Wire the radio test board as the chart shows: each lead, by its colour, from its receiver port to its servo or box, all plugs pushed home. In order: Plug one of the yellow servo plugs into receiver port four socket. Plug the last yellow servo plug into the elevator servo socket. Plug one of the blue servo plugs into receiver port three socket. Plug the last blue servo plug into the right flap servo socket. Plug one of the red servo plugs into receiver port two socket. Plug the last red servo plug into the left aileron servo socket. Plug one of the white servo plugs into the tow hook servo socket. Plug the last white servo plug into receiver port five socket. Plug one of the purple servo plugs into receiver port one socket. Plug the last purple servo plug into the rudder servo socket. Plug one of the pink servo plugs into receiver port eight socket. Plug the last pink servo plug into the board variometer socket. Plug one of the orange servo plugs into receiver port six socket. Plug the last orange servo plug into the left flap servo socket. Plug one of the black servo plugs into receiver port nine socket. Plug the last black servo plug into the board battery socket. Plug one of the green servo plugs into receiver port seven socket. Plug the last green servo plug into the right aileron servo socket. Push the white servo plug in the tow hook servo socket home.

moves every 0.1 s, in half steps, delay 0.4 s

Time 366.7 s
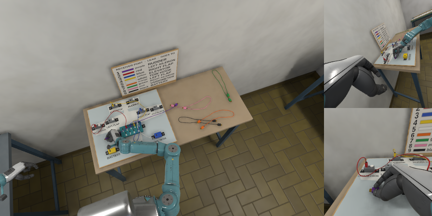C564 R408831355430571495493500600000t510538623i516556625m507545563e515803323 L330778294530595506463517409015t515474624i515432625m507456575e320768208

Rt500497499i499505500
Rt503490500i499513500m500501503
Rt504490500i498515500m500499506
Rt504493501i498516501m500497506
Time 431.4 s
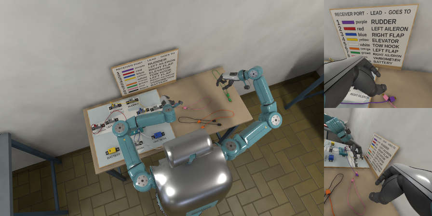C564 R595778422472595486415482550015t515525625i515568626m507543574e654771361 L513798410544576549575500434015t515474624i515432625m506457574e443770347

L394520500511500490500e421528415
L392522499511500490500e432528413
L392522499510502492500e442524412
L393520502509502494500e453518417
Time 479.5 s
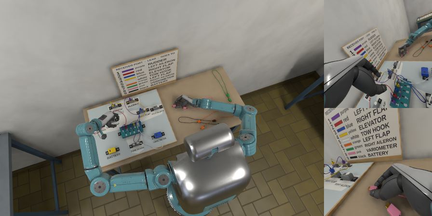C564 R526836418423557472466499594004t517533625i516561627m507543574e641809387 L434778363530595507466517408015t515474625i515433625m506457574e427765276

Rm500500497
Rm500500497
hold
Rm500500497
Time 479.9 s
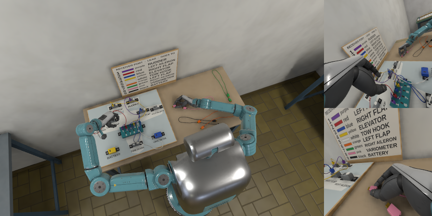C564 R526836418423557472466499594003t517534624i516560626m507543571e641809387 L434778363530595507466517408015t515474625i515433625m506457574e427765276

hold
R500502500
R497484508m500500497
R495460516
R491432525502500497500t500509497i501489496
R490418531505500489500t500506499i501492498m500501499
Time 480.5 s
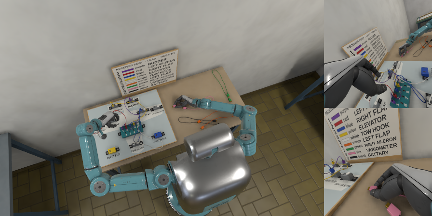C564 R526836417423557472466500594002t517534624i516560626m507544567e641809387 L434778363530595507466517408015t515474625i515433625m506457574e427765276

R488412538508500479500
R488414538512500470500t500507498i501493498m500501501e461420539
R492428532512500465500e456420534
R493442526513500464500e453430527
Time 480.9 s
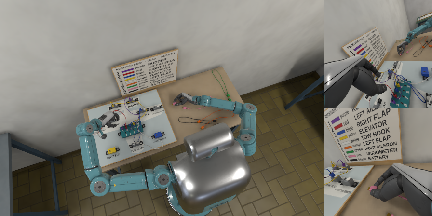C564 R525826422424559473466500594003t516534624i516560626m507544564e639801392 L434778363530595507466517408015t515474625i515433625m506457574e427765276

R494456525515500465500e452440520
R496464521515500465500
R496470518513500464500
R496476514513500464500
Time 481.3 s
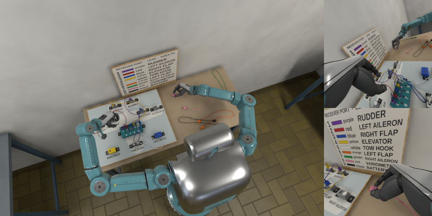C564 R523810429440577478466500594004t516533625i515560626m507545565e630785399 L434778363530595507466517408015t515474625i515433625m506457574e427765276

R497482512515500465500
R500486512515500465500
R500488512514500466500
R499490509512500465500
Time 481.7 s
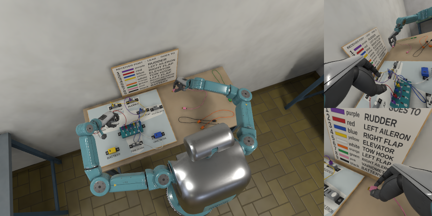C564 R523803434463592486466500594004t516533625i515560626m507545565e619774402 L434778363530595507466517408015t515474625i515433625m506457574e427765276

R500494504513500464500
R501496503515500465500
R503498502515500465500e454468488
R503498502515500465500
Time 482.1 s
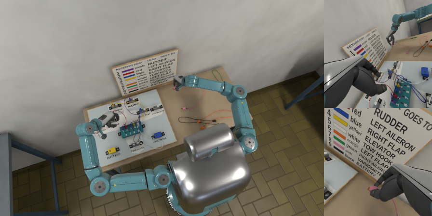C564 R524800437487599496466500594004t516533625i515560626m507545565e608766401 L434778363530595507466517408015t515474625i515433625m506457574e426765276

R504500498515500465500
R506504494512500465500
R508504491512500465500
R510504487513500464500
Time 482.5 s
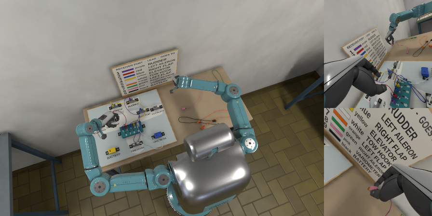C564 R526799438514599506466500594004t516533624i515560626m507545565e598760399 L434778363530595507466517408015t515474625i515433625m506457574e427765276

R513502480515500465500t501508498
R516500475513500468500
R512500484508500479500
hold
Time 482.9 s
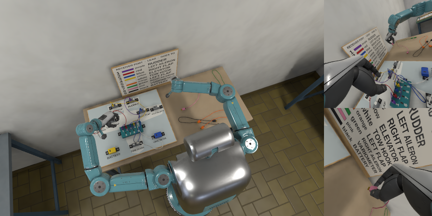C564 R528800437537592514465500594004t516533624i515560626m507545565e591758397 L434778363530595507466517408015t515474625i515433625m506457574e427765276

R500500500
hold
hold
hold
